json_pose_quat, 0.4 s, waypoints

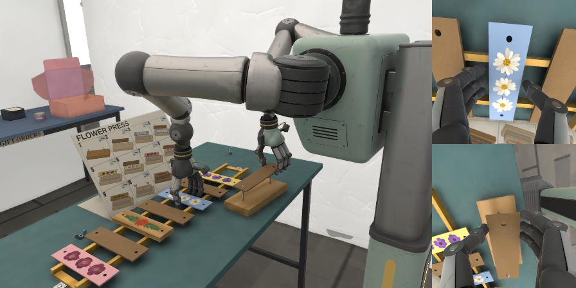R 329 -109 108, -4 -10 -99, -99 11 3, 53, tips 0 -36 145, 23 35 146, 0 35 146, -23 35 147. L 513 140 32, 1 -2 -100, -11 99 -2, 66, tips 0 43 145, 23 -41 147, 0 -41 147, -23 -41 147. Base. Camera -225 821 554, 62 -71 -32, -76 -65 -3
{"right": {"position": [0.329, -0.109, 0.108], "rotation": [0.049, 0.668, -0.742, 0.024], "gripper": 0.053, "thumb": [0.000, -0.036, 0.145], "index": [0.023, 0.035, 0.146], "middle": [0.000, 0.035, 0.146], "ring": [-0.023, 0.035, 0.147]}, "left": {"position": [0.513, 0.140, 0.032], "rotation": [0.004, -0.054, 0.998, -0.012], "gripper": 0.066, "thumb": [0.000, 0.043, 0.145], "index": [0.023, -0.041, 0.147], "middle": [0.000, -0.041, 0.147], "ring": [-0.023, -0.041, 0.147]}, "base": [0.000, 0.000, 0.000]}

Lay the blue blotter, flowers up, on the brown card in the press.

{"right": {"position": [0.344, -0.111, 0.102], "rotation": [0.031, 0.702, -0.711, 0.010], "gripper": 0.038, "thumb": [0.000, -0.021, 0.142], "index": [0.023, 0.026, 0.145], "middle": [0.000, 0.026, 0.145], "ring": [-0.023, 0.027, 0.146]}, "left": {"thumb": [0.000, 0.042, 0.145], "index": [0.023, -0.042, 0.147], "middle": [0.000, -0.042, 0.147], "ring": [-0.023, -0.042, 0.147]}}
